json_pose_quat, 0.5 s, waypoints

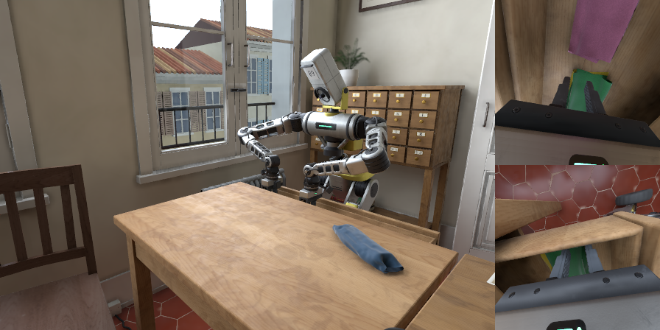R 315 -164 648, 0 0 -100, -100 0 0, 28. L 319 79 649, 1 0 -100, 100 0 1, 28. Base. Camera 1414 860 1210, -65 -72 -24, -74 67 -1
{"right": {"position": [0.315, -0.164, 0.648], "rotation": [0.000, -0.708, 0.706, -0.002], "gripper": 0.028}, "left": {"position": [0.319, 0.079, 0.649], "rotation": [0.001, 0.707, 0.708, 0.004], "gripper": 0.028}, "base": [0.000, 0.000, 0.000]}

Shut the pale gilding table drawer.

{"right": {"position": [0.315, -0.164, 0.766]}, "left": {"position": [0.318, 0.079, 0.767], "rotation": [0.001, 0.706, 0.708, 0.005]}}
